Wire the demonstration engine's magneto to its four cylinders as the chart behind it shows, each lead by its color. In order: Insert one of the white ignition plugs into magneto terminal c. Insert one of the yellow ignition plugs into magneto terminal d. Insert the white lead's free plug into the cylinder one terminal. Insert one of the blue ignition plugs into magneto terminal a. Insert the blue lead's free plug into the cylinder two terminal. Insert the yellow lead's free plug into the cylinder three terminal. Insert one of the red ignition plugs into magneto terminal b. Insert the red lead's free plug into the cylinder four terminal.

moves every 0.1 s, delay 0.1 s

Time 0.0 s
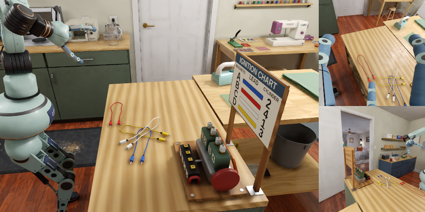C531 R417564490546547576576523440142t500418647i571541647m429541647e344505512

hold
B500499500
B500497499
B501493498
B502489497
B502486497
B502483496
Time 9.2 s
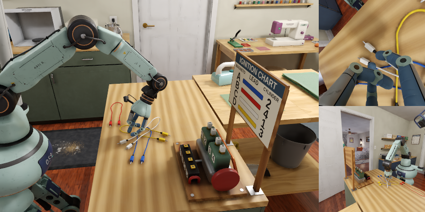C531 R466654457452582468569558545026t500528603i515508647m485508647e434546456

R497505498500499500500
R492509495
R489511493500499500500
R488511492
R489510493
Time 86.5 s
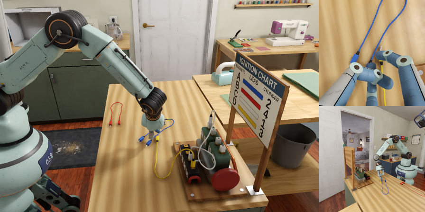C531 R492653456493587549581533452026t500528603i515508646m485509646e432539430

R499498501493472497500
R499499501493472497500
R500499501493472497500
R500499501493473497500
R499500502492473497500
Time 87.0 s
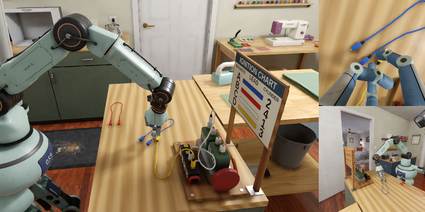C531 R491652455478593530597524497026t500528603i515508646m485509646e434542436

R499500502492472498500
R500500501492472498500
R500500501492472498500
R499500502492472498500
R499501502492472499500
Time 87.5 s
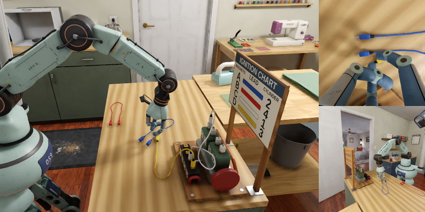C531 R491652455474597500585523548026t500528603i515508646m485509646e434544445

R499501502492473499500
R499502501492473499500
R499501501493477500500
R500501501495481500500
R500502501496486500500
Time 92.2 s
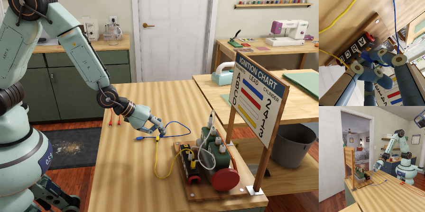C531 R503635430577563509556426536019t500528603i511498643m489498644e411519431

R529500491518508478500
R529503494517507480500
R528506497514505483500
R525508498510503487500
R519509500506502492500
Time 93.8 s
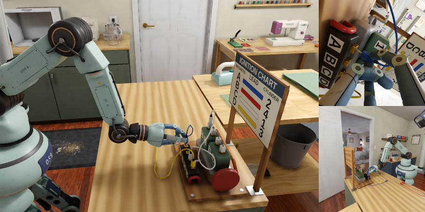C531 R524641427596524512524403502018t500528603i511498644m489499644e435544425

R500511500
R499512500
R500513500500499501500
R500511499500495501500
R500511498500491501500
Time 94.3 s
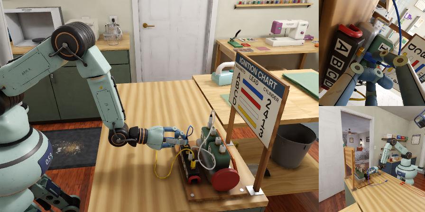C531 R523644427596523514523403502019t500528603i511504645m489505645e437547424

R501511497500489501500
R502507498500488500500
R501505498500487501500
R501506498500489501500
R500506499500498501500
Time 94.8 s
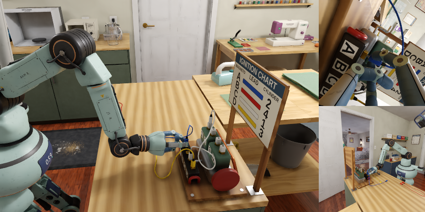C531 R523646426592523531522403506019t500528603i512502645m489504645e438550417

R500506501500508501500
R500506503500513501500
R501507503500514501500
R501507502500515501500
R501506502500514502500
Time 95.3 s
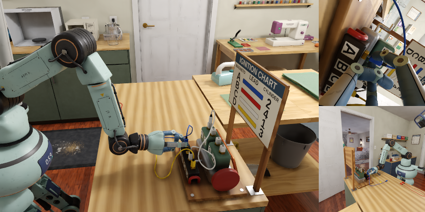C531 R523647427596522518522403503020t500528603i512503645m489506645e439549423

R501502502500509502500
R502499501500504501500
R502498500
R501497499
R501498499
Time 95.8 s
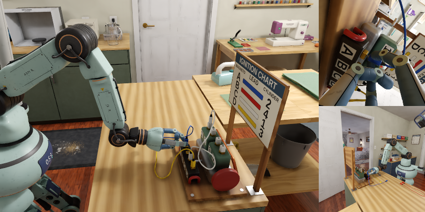C531 R523646427597523508523403500019t500528603i512500644m489503645e438548427

hold
hold
Ri494501496m505500496
Ri513508498m487508498
hold
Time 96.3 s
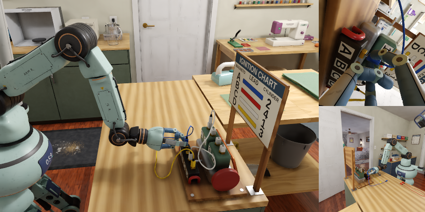C531 R524646427597524507524403500020t500528603i513499644m488502644e437547427

Ri512508497m488508497
Ri506506502m495505502
Ri499504504m501502504
Ri495503505m504500505
Ri494501503m505499502
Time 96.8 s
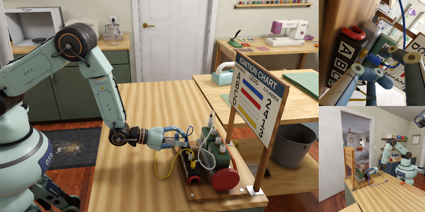C531 R524646427597524507524403500037t500528603i524510645m477511645e438547427

hold
Ri497500500m502500500
hold
Ri499500500
R500499500500500502500
R500493501499500509500
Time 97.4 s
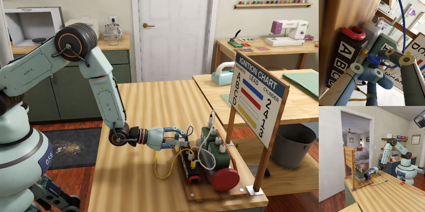C531 R524646427597524507524403500032t500528603i518510646m481510646e437547427

R499487501498499517500
R499485501497499519500
R499486500497500516500
R500492500499500509500
hold
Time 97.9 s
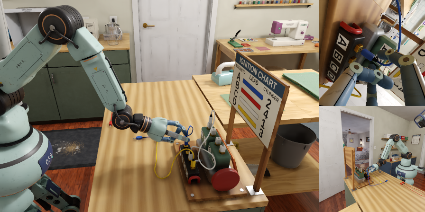C531 R523640427587548507548412504031t500528603i518510647m481510646e427533429

R500501500500500501500
hold
Ri491495500m509495500
R500500500i486492498m515492498
hold
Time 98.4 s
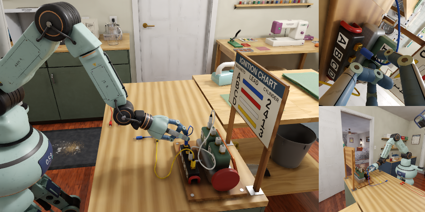C531 R523640427587550507550413504022t500528603i512507647m488507647e426532429

hold
Ri489494495m508496496
Ri485493492m512494493
Ri481492489m516493490
Ri481493488m518493489
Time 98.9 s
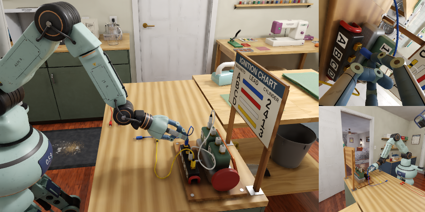C531 R523640427587549507549413504013t500528603i506502646m493503646e426532429

Ri480493486m520493487
Ri478494485m523493485
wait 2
R498504500
R497506499
R497511499
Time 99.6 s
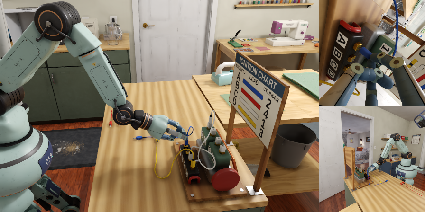C531 R522640427587549507549413504012t500528603i506502646m493503646e426532429

R498516500i497500498m505499498
R498519500i495497496m507497496
R499521500i493490493m509490492
R499521500i490480489m512480488
R500522500i488475487m512474486
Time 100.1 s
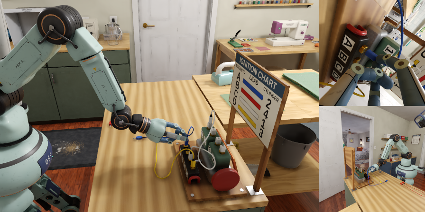C531 R521643427588547507547412504024t500528603i508514647m493514647e429535428

R501520500
R502517501
R503511501
R503505501
R503500501
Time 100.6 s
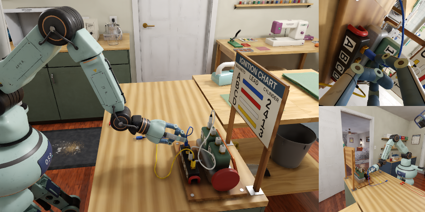C531 R522643427588547507547412504018t500528603i508508645m492508646e429535428

R502498501
R500500500i488484489
Ri488487489m513486488
Ri488487488m513487487
Rm513486487
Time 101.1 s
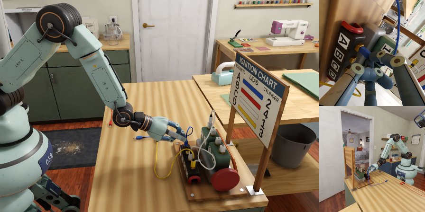C531 R523641427587548507548412504014t500528603i508498644m492498644e427533428

Ri503500499m498499499
Ri515510501m485510501
Ri512510500m488510500
Ri515511501m487510499
Ri503505502m496505502
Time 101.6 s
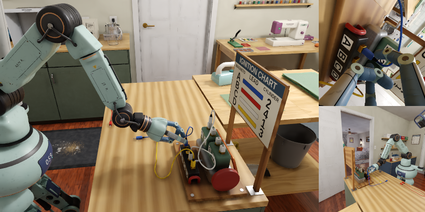C531 R522642427587550507549413504029t500528603i518505643m482506643e427534428

Ri497501503m502502503
Ri493499502m506500503
Ri494499501
hold
hold
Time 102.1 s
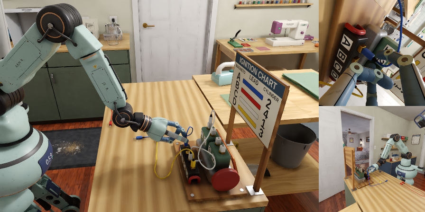C531 R522642427587550507550413504028t500528603i516508646m484509646e427533428

R491497500
R482492501499499501500
R476489503494496506500
R474488507489492511500
R477489512485489515500
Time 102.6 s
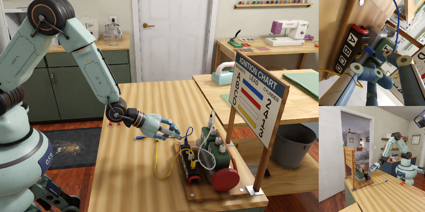C531 R514638428583555507554417511027t500528603i515508646m484509646e422528429

R482492516483488517500
R485495520483487517500
R487498524483486517500
R488501527483486518500
R490503530484486518500
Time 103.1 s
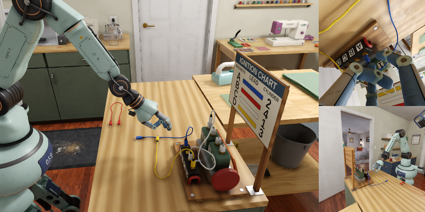C531 R504636438561579504568445549027t500528603i515508646m484509646e411519434

R492505532484486518500
R493508532484486518500
R495511531484486518500
R497512530484486518500
R498513528484486518500
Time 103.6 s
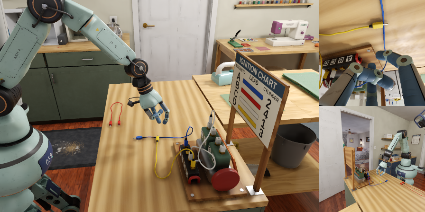C531 R500641456529595487560492579027t500528603i515508646m485509646e417525447

R499514525484486518500
R499515521483486518500
R500516518483486517500
R500516514483487517500
R501516509483487517500
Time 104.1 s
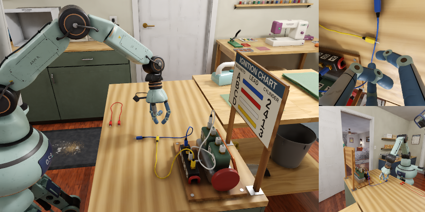C531 R499648466507593465537531588027t500528603i515508646m485509646e427538458

R500514505485489515500
R500512501487491512500
R500510498491494509500
R500509497494496506500
R500505498497498503500
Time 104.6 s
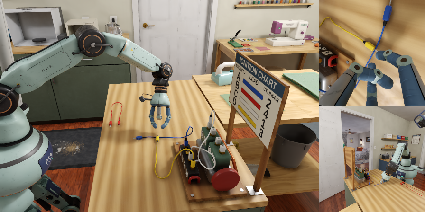C531 R498654466493583444512556582026t500528603i515508646m485509646e435557468

hold
hold
hold
R499500499500505499500
R497500499500510499500
R496500498501515499500
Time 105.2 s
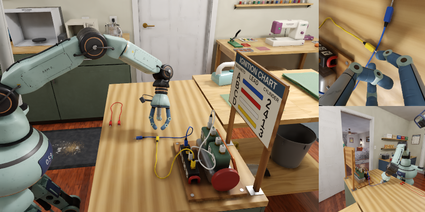C531 R498655466491582443512558581027t500528603i515508646m485509646e436559469

R495500497501519499500
R492499495501523500500
R490498494501526500500
R488498493500527500500
R488498493500526500500
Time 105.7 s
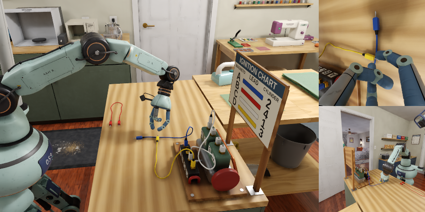C531 R493654464470583452546556569027t500528603i515508646m485509646e440564464

R488498493501527500500
R489498494501527501500
R490500494500527501500
R493502495500526501500
R496502496500523501500
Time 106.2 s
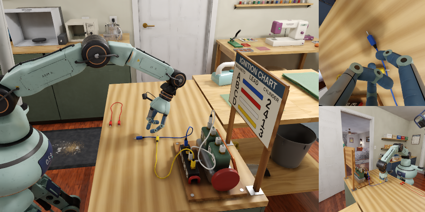C531 R487654461450582473573557538027t500528603i515508646m485509646e443564456

R498502497500519501500
R499502498500513501500
R499503499500509501500
R500502500500505501500
hold
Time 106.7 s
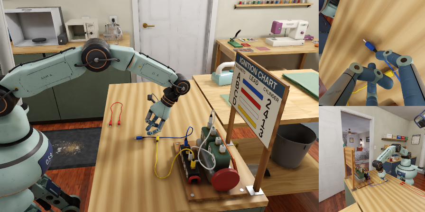C531 R485655460444582487580558517026t500528603i515508646m485509646e444565452

hold
hold
R495505500501499499500
R489509500
R486510499
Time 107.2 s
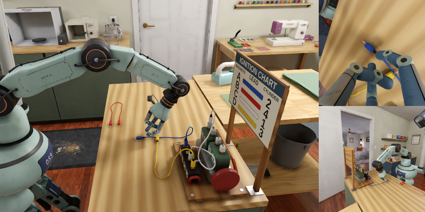C531 R484656460444582488580558517027t500528603i515508646m485509646e444565451

R485511498
R487510498
R491508498
R495505499
R498504499
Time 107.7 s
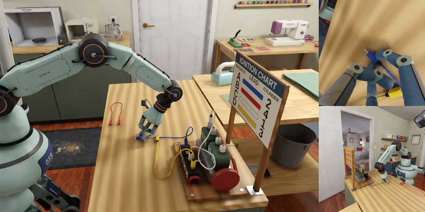C531 R478661459444582488580557517027t500528603i515508646m485509646e442561451

hold
hold
hold
hold
Ri481490491m517490493
Ri475486482m525486482
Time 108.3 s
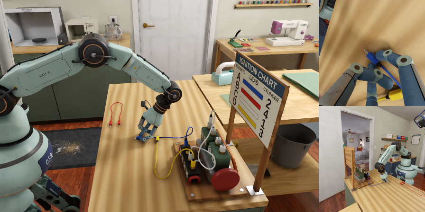C531 R477662459444582488580557517026t500528603i515508646m485508646e442561451

Ri475487481m525486481
Ri473492480m527491481
Ri473497483m526496485
hold
hold
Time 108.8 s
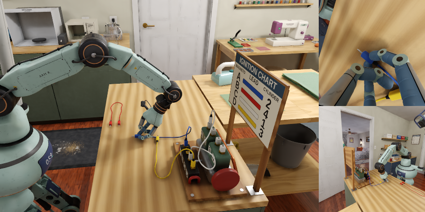C531 R477662459444582488580557517019t500528603i511497642m488498642e442561451

hold
hold
R497497510500499499500
R495495522500499497500
R493492533498498490500
R493488538497498481500
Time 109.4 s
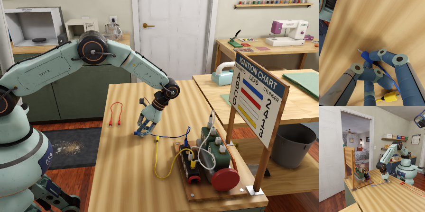C531 R476661465447584487582554518019t500528603i511497642m488498642e441559454

R496479533497497475500
R502470523498497472500
R512461504499498471500
R520454486499498472500
R524453474500498473500
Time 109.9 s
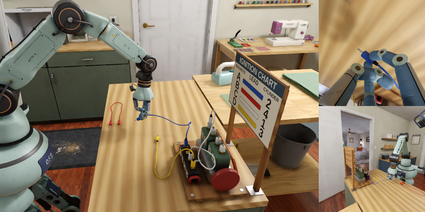C531 R481643475498598481598506521019t500528603i511497642m488498642e418529457

R526454468500498474500
R527457465500498476500
R528458464499498477500
R530461462499499478500
R532464462500499479500
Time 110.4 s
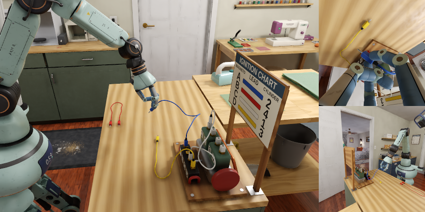C531 R496621458539590482591466524019t500528603i511497642m488498642e405516447

R535469461501498480500
R538474460502497480500
R542482458505496481500
R546489458509494483500
R548497459513492484500
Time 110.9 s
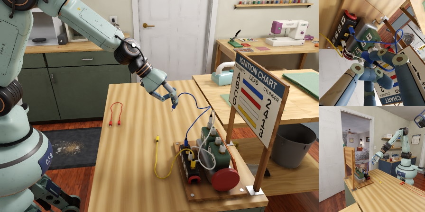C531 R519607435571570493569432524019t500528603i511497642m488498642e403514436

R549500461515490483500
R548503465516486485500
R544507473516484489500
R538514486513486493500
R532517497509489496500
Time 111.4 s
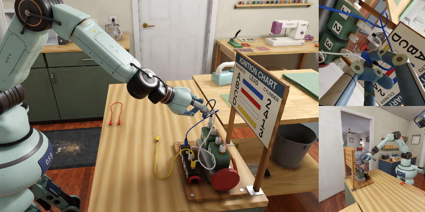C531 R541609421582551526549414517019t500528603i511497642m488498642e418525424

R520516501
R509513499501499500500
R503507499
R501503500
hold
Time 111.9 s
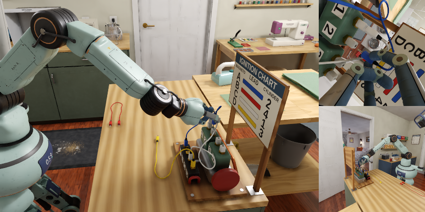C531 R548615422580549535546413515019t500528603i511497642m488498642e428535419

hold
hold
R501503500500500499500
R501505500
R501506501501500499500
R500505501
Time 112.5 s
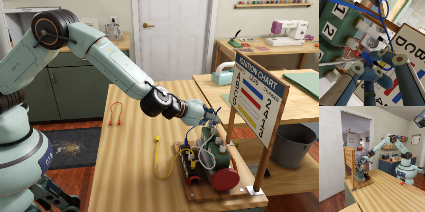C531 R549616422581548534545412515019t500528603i511497642m488498642e429536419

R500507500500500500500
R500508499
R500509500
R499511500
R500511500
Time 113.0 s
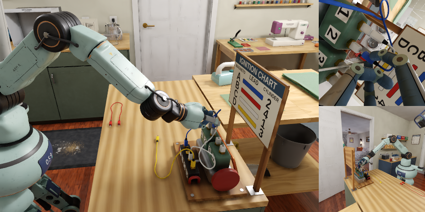C531 R548619422581547535545412515018t500528603i511498642m488499643e430538418

R500512499500499501500
R500513499500496501500
R501513499500492501500
R502510499500488501500
R502510499500487501500
